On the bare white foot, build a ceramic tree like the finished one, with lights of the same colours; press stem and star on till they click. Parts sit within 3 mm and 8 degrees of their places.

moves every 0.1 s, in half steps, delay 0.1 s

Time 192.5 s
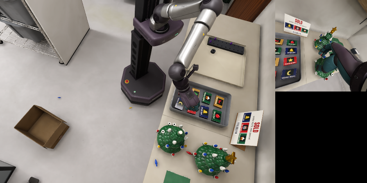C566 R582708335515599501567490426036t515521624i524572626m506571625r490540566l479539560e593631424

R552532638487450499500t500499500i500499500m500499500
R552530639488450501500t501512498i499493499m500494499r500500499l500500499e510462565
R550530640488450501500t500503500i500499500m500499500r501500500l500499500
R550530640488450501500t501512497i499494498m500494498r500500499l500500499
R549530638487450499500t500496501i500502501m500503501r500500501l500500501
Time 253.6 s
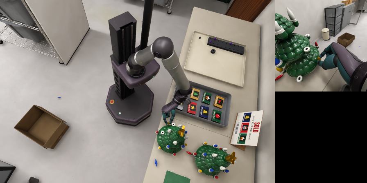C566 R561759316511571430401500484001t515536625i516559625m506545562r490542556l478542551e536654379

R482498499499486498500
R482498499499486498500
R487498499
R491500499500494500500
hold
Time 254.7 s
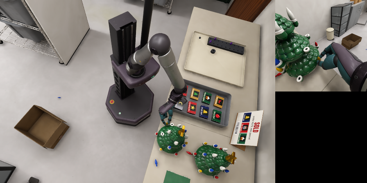C566 R559759316518570431403500475003t515535625i516560625m506545562r490542556l478542551e533652381

Rt500495500i499505500
Rt500492500i500507500m500499505r500499504l500498504
Rt500494500i500504500m500499504l500499503
Rt500497500m500499507r500499507l501498505
Rm500500504l501499502
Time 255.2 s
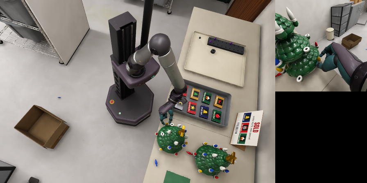C566 R559759316518570431403500475014t515527625i515566625m507544567r490540561l478540554e533652381

Rm500501504r500500504l500500502
Rm500500502r500500502l500500502
Rm500500502r500500502
R497496503m500500502
R492478518m500500502l500500502
R490456534500498500500
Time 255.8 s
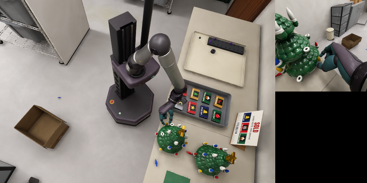C566 R559759316518571431403500475014t515527625i515566625m507544572r490540566l478540558e532652381

R496432552504490505500m500500502l501500501
R505420559508480510500l501500501
R522422554515470515500
R537432543518464518500
R554442530519460520500
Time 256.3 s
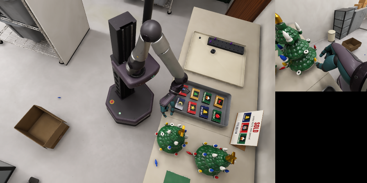C566 R561745327522576439408496462014t515527625i515566625m507544574r490540566l479540559e520645397

R567452520519458520500
R573460509520458522500
R578468500520458522500
R578474485520458522500
R577480472521458519500
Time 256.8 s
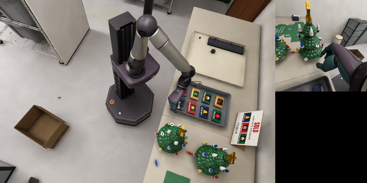C566 R576737329524587458424490436014t515527625i515566625m507544574r490540566l479540560e518645400

R572484459521456519500
R567488448519456520500
R562492440519456520500
R557496433519458520500
R553500428519458520500
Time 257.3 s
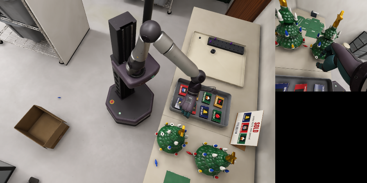C566 R591735320520595478448492415014t515527625i515566625m507544574r490540566l479540560e523647391

R549502425519458520500
R547506420519458520500
R545506416518460518500
R541508420514468514500
R532508430508480508500
